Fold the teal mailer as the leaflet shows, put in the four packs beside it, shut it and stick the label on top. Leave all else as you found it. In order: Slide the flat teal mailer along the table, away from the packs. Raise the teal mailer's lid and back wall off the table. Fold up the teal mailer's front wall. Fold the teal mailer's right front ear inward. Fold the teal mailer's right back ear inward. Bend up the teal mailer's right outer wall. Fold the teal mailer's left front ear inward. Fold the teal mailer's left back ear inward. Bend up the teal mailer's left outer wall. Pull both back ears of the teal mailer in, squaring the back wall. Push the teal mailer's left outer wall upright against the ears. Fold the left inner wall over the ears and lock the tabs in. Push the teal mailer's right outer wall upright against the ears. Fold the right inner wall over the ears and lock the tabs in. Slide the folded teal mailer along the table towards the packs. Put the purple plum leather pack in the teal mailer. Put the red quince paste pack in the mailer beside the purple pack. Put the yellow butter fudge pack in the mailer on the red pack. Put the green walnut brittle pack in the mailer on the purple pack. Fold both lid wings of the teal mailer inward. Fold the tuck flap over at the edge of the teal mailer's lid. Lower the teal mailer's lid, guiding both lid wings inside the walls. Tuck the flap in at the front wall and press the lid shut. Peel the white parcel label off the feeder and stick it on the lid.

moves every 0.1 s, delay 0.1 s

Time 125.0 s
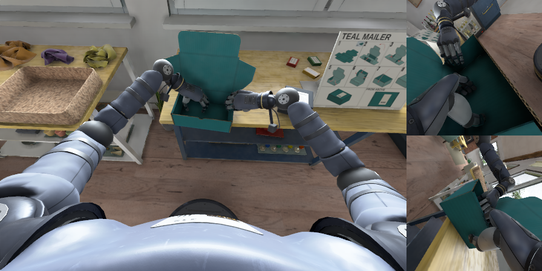C559 R535626361479584550403475502008t516543623i521566624m504566624r487566621l473568609e608604273 L493632365503600507400502509060t515492624i521418625m504416625r487415622l473413609e420596306 E503559

R495501501500503496500t498512495i500501500m500499499r500498499
R494504501500505491500t498509497i500503500m500500499l500501500
R494507501500508487500t498506498i500503500m500501500r501499500
R494511501500509485500t498505498i500501500r501500500l500501500
R494513502499509485500t499504499m500501501
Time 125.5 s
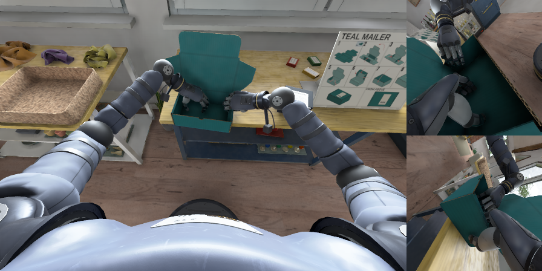C559 R535628361498585552401490512011t514542623i521569624m504567624r487566621l473569609e607604276 L493632366502600508400501509060t515492624i521418625m504416625r487415622l473413609e421596307 E503559

R495512502499507488500t503505498i500501500
R496509502499505492500t503505499r500501501
R498507502t503505499
Rt503504499m500501500
R498504501500500499500r500499500
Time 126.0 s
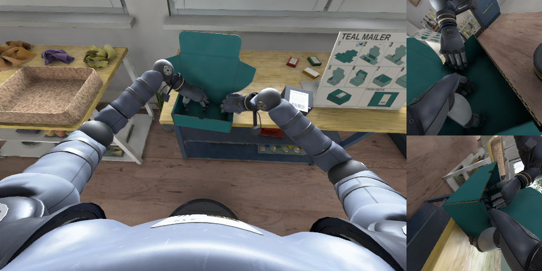C559 R534631361516584551402505521014t513540624i521570624m504568625r488567622l473569609e604604278 L493632366502600508400501509060t515492624i521418625m504416625r487415622l473413609e421595307 E503559

R498504501
Ri500501501
Rt502506498i499500500
R498503501498500500500t503515494i499495499m500497499l500499500
R498502501498499501500t505525488i499488497m500494498r500498499
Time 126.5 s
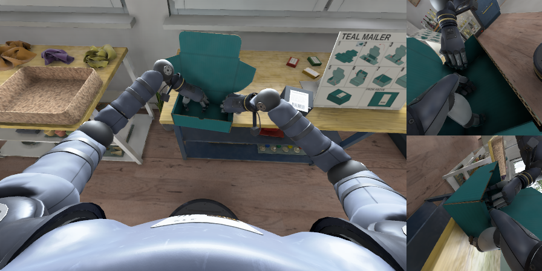C559 R534631361516584552402506521014t514540624i521571625m504569625r488566622l473569609e603604278 L493632366502600508400501509060t515492624i521418625m504416625r487415622l473413609e421595307 E503559

R498500502497499502500t505530485i500487497m500493498l500498500
R498498502497498503500m500493498r500496499
R498496501498497506500i500490497
R497495501500495509500t504526486i500491497m500494498r500496499l500498500
R497494501501494511500r500496499
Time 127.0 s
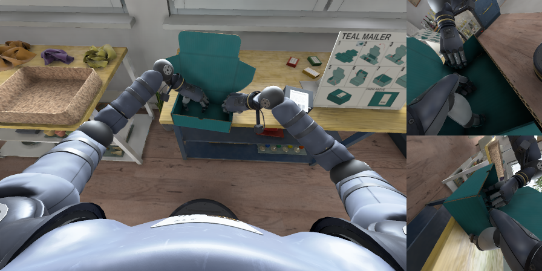C559 R535630361508587549401499517004t515545622i521564624m504565624r488565621l473567609e605603277 L493632365502600507400502510060t515493624i521419625m504416625r487415622l473413609e420595306 E503559

R498493501501493512500t504527486
R498493501501494510500t503528485r500496499
R497494501501495508500l500501500
R497494501502497506500
hold
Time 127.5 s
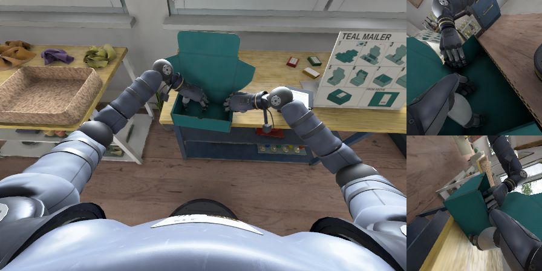C559 R535629361492587550401486509005t515544623i521563623m504564624r488564621l473567609e607603275 L493632365503600507400503510061t515493624i521419625m504416625r487415622l473413609e420596306 E503559

Ri499493498m500496499r500497499l500499500
Rt502529484
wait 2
R496496500502500501500t501526486i500494498m500497498
R496498500503501498500t500522489i500497499m500498499
R495500500505503495500t499519491i500498499m500499499r500498499
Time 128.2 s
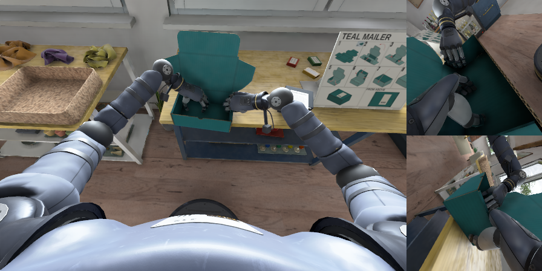C559 R535629361494586550401487510005t515544623i521563624m504564624r487564621l473566609e607603274 L493632365503600507400503510061t515493624i521419625m504416625r487415622l473413609e420596306 E503559

R495503500506504492500t499516493i500499500
R495505500506504493500t498515494i500499500
R495507501505503495500t498513494i499500500m500499499r501497499
R495511501t497512495
R496515501m500499500r501498499l500501500
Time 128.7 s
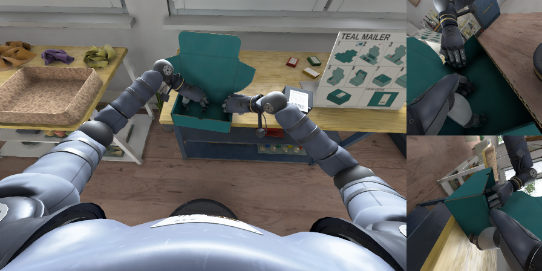C559 R535630361505582556401496515006t515544623i521565624m504565624r488564621l473566609e606605275 L492632366502600508400501509060t514493624i521419625m504416625r487415622l473413609e420596307 E503559

R497516501501500498500t497512495i500499500
R497517501t502512495i501500500r500499500
Rr499500500
Rl500499500
Rr500499500
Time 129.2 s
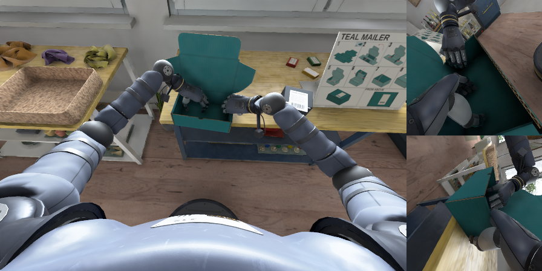C559 R534631362506582556401496517007t514542623i521564624m504564624r488564621l473567609e606605275 L493632366502600508400501509060t514493624i521418625m504416625r487415622l473413609e421596307 E503559

Rr500499500
hold
Rl500501500
Rt503514495
Rt503515495i500499500 L498513501
Rt503515494l499500500 L498510501
R499513501 L498504501498500499500
R499512501 L498499500498499499500
R499511501 L498495500498495498500
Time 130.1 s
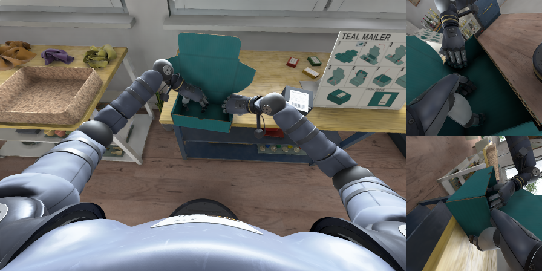C559 R535631361507582556401497517006t514543623i521564624m504564624r487564621l472566609e606605274 L492632365502600507400501509060t515491625i521417625m504416625r487415622l473413609e421595306 E503559

R500509501 L499494499498489497500t501500500i500499500m500499500
R501508500 L500496498497485496500t500501500
R501507500 L500499498496483496500
R501506500 L500500498496482496500
R501505500500501500500 L500500498496481496500e489505490
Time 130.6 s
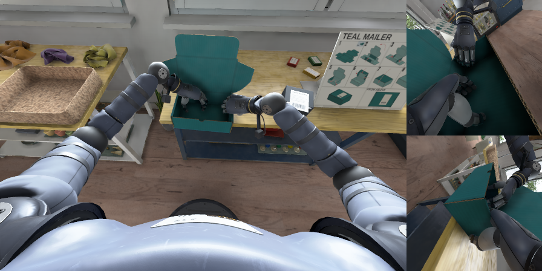C559 R534631360506582556401497516006t514544623i521564624m504565625r487565622l472567609e606605274 L492630363507600502402507481060t515491625i521416626m504416625r487415622l473413609e416599301 E503559

R501503500i500498499m500498499l500499500 L499500499496481496500
R501502500m500497499 L500501499496482497500
R501502501501498500500 L500501500497485497500
R500501502501497500500 L500500502498488498500
R498501505501494500500 L498500501499490499500
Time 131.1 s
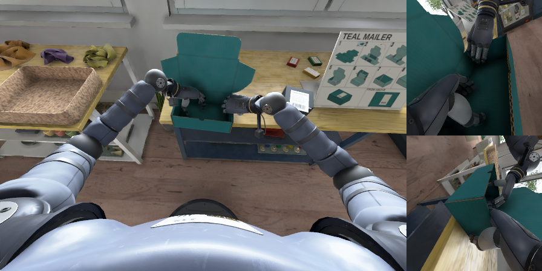C559 R534631361506582556401497514006t514544623i521565624m504565624r487565622l472566609e606605274 L492630363513599499413510452060t515491625i521416626m504416625r487415622l473413609e412601297 E503559

R496501508500490500500t502511496i500499500m500498499 L497500499500490500500
R495501509500489500500t501508498i500500501m500499500 L495501496500489500500
R495501509501489501500t501508497 L495501494500489500500
R497501506501492501500r500499500 L496501495500492500500
R499501504500495501500t501511496i499498499 L498501497500495500500
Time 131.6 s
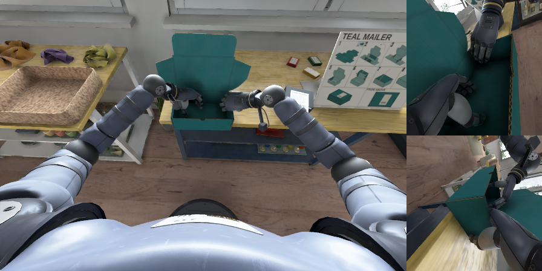C559 R532631365497582557400498498007t514544623i521565625m504565625r487565622l472566609e605602279 L490630361513599501423511437061t515491625i521416626m504416625r487415622l473413609e409603293 E503559

R500501502500497501500t501509497i500499499 L499501499l498499500
R500501501t501510496r500498499 Lt501500499
hold
Rt501511495i500498499
Rt501508497i500499500r500499500 B501500500
Rt501510496 Lt500500501 B508500496
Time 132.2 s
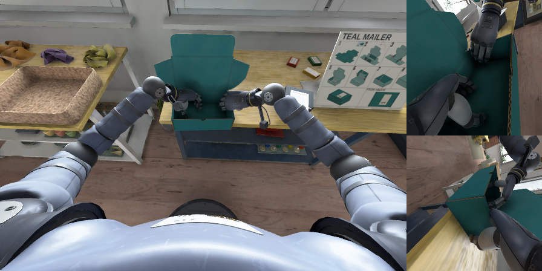C559 R532631366496583556400498496006t514544623i521565624m504565625r487565621l472566609e605601280 L490630360513599502424511436060t515491624i521416626m504416625r487415622l473413609e408604292 E503559

Rt501508497 B520500489
Rt501509497 Ll498500501 B535500485
Rt501508497 B547500483
Rt501510496i500498499m500498499l500499500 B555500478
R500501501t501512495i500497499m500497499r500498499 Lt499500500l500503501 B559499473
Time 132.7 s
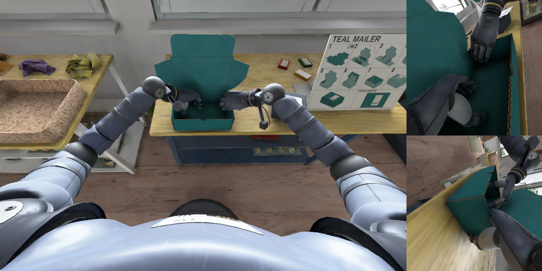C559 R532631365496583556400498496006t514544623i521565624m504565625r487565622l472566609e605601280 L490630360513599502424511436060t516491625i521416626m504416625r487415622l472413610e409604292 E503559

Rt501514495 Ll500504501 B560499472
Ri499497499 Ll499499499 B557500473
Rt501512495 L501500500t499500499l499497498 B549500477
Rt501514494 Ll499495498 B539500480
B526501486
